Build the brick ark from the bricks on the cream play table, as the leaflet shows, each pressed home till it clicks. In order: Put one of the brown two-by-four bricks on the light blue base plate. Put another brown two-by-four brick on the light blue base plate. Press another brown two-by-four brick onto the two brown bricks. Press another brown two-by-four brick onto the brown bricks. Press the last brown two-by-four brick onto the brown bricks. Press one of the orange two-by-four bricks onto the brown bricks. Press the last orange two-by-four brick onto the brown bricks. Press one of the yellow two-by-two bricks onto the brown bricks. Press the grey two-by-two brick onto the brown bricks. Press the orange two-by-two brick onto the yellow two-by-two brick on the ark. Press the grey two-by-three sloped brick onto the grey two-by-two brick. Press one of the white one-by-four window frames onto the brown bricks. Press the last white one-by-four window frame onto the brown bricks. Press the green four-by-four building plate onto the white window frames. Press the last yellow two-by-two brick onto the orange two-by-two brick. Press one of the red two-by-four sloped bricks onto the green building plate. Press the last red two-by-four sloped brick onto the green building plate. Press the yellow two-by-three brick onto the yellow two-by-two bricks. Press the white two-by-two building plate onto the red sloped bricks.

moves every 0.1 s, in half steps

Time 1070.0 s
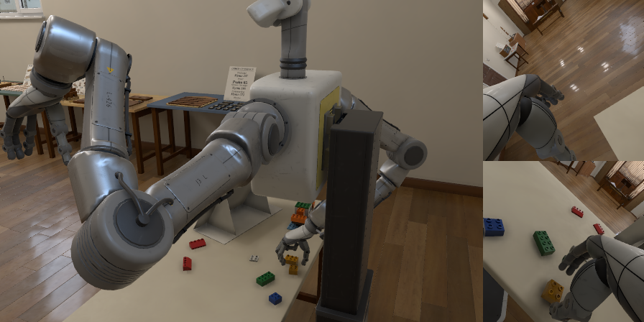C521 R543720566500600500402500520056t513515634i525587636m507587635r489543572e633615565 L404566431500600500592500460104t509510633i525388635m506387635r489387631e460571359

hold
hold
hold
R501504502t501504500i500497500m500497500
R501512504498502501500t501507500i500493500m500493500
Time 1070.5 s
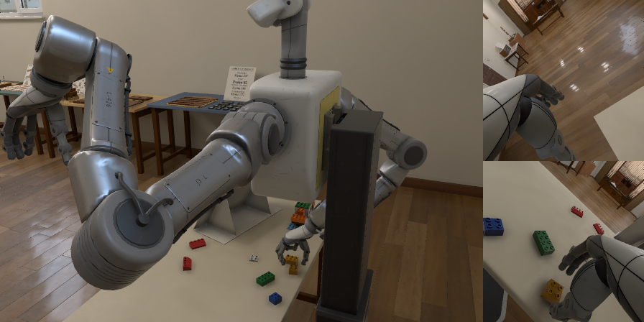C521 R543721566500600500402500520054t513516634i525586636m507586635r489543572e633615565 L404566431500600500592500460104t509510633i525388635m506387635r489387631e460571359

R501524504t502510500i500490500m500491500
R501532502t502510500i500489500m500490500
R500526500t502509500i500490500m500490500
R500514500t501509500i500495499
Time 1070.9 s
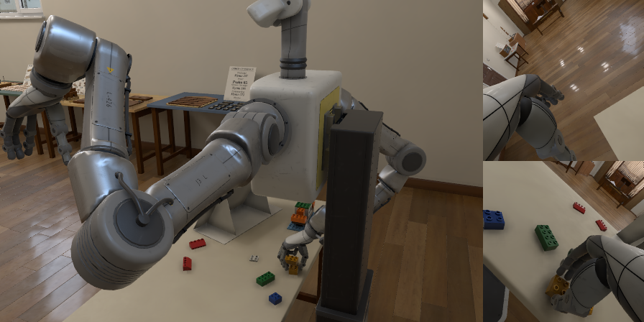C521 R543726566500600500402500521030t515527634i525573636m507574635r489543572e631618560 L404566431500600500592500460104t509510633i525388635m506387635r489387631e460571359

R501506502t499497500i500499500m500495500
Rt500510497i499493498m500495498r500500498
Rt502523492i499487496m500490495r500500497
Rt504535487i498483495m499486494r500500497
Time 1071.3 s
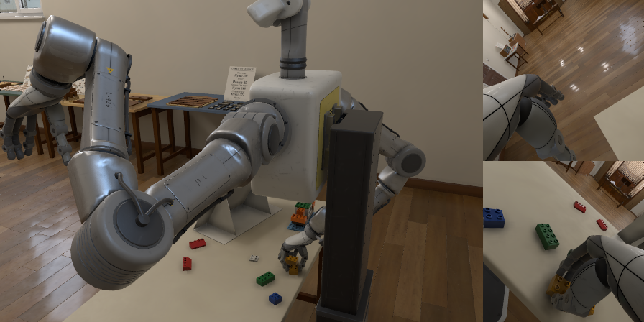C521 R543727566500600500402500521027t515528634i525571635m507571635r489544570e630619559 L404566431500600500592500460104t509510633i525388635m506387635r489387631e460571359

Rt503533488m499486494r500500497
Rt503533488i498483495m499485494r500500497
Rt503533488i498482494r500500497
R501496502t503533487r500500497
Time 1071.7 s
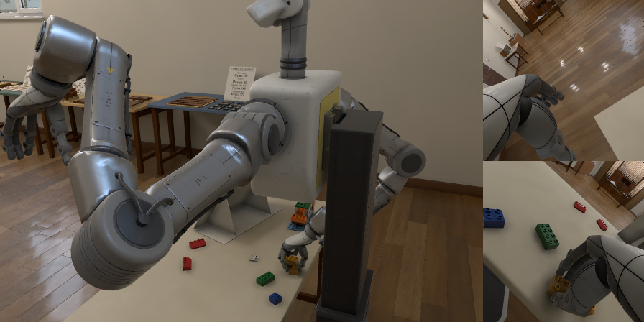C521 R543727566500600500402500521026t515529634i526571635m507571634r489544566e630619559 L404566431500600500592500460104t509510633i525388635m506387635r489387631e460571359

R502476506t503532488i497483494r500501497
R504450513500498500500t503531489m499486495r500501497
R509430533t503530489i498484495r500501497
R514422554500496500500t503530489r500501498
